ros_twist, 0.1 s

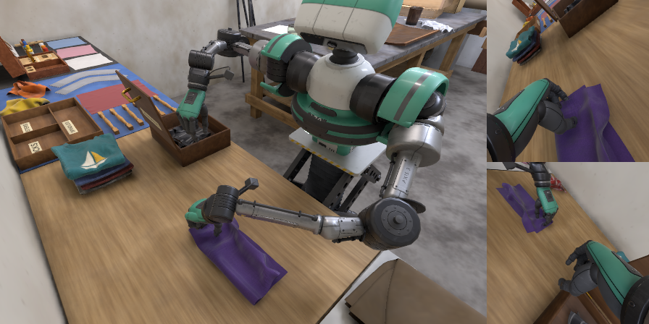R 370 -256 163, -13 4 -99, 93 36 -11, 19, tips 15 23 124, 15 71 125, 6 43 74, -10 40 66, -22 39 60. L 501 -38 16, -6 1 -100, -6 100 2, 20, tips 15 -22 124, 15 -71 125, 6 -44 74, -10 -40 66, -22 -39 60. Base. Camera 749 384 641, -51 -59 -63, -75 66 0

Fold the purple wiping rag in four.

right_twist: {linear: {x: 0.000, y: 0.000, z: 0.000}, angular: {x: 0.00, y: 0.00, z: 0.00}}
right_gripper: {position: 0.019}
right_thumb: {thumb_x: 0.000, thumb_y: 0.000, thumb_z: 0.000}
right_index: {index_x: 0.000, index_y: 0.000, index_z: 0.000}
right_middle: {middle_x: 0.000, middle_y: 0.000, middle_z: 0.000}
right_ring: {ring_x: 0.000, ring_y: 0.000, ring_z: 0.000}
right_little: {little_x: 0.000, little_y: 0.000, little_z: 0.000}
left_twist: {linear: {x: 0.000, y: 0.000, z: 0.000}, angular: {x: 0.00, y: 0.00, z: 0.00}}
left_gripper: {position: 0.028}
left_thumb: {thumb_x: 0.000, thumb_y: 0.000, thumb_z: 0.000}
left_index: {index_x: -0.001, index_y: -0.016, index_z: -0.005}
left_middle: {middle_x: 0.000, middle_y: 0.000, middle_z: 0.000}
left_ring: {ring_x: 0.000, ring_y: 0.000, ring_z: 0.000}
left_little: {little_x: 0.000, little_y: 0.000, little_z: 0.000}
cmd_vel: {linear: {x: 0.000, y: 0.000}, angular: {z: 0.00}}
